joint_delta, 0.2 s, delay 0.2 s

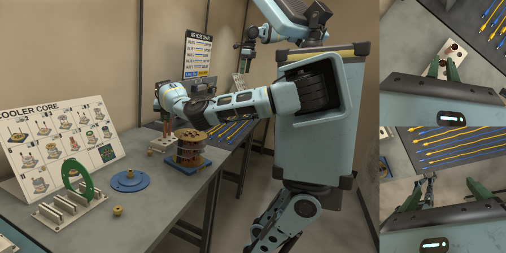R joints 4 128 21 114 129 -85 31, 339 -369 405, 0 0 -100, 0 -100 0, 110. L joints 75 6 -53 54 64 -74 -29, 626 7 137, 21 -45 -87, -91 -42 0, 18. Torso joints 508. Base. Camera 26 965 493, 41 -86 -32, -89 -45 9

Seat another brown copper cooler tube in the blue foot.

L505502503507502492504490 B500500500
